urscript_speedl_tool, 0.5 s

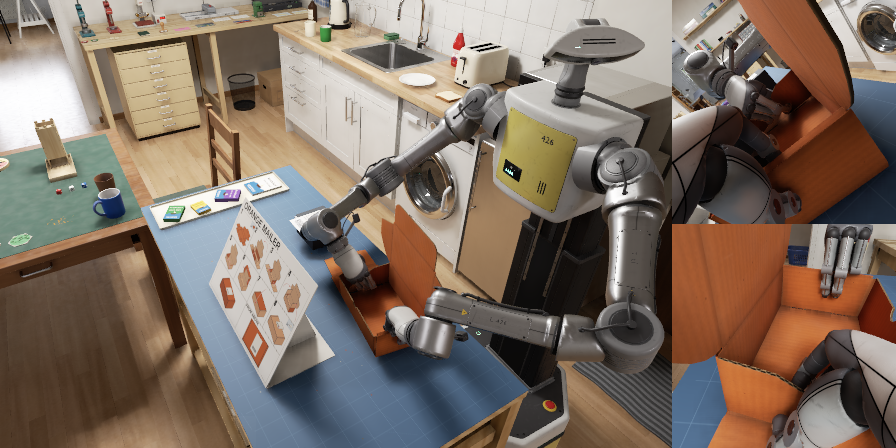R 98 978 1038, 46 87 17, 28 4 -96, 0, tips 18 41 121, 20 57 121, 7 49 68, -11 46 61. L 150 942 801, -12 97 22, 32 24 -91, 3, tips 17 -43 133, 25 -63 135, 6 -63 134, -11 -47 60. Base. Camera 992, -1 59 81, 100 1 0

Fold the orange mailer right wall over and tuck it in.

speedl(in_tool([0.028, -0.010, -0.070, -0.01, -0.44, -0.07]), a=5) # right
rq_move(231) # right
set_thumb([-0.004, -0.022, 0.000]) # right
set_index([-0.003, 0.026, 0.001]) # right
set_middle([0.000, -0.001, 0.010]) # right
set_ring([0.000, -0.003, 0.009]) # right
speedl(in_tool([0.001, -0.001, 0.000, 0.00, 0.00, 0.00]), a=5) # left
rq_move(254) # left
set_thumb([0.000, 0.000, 0.000]) # left
set_index([0.000, 0.000, 0.000]) # left
set_middle([0.000, 0.000, 0.000]) # left
set_ring([0.000, 0.000, 0.000]) # left
set_base([0.000, 0.000, 0.000])
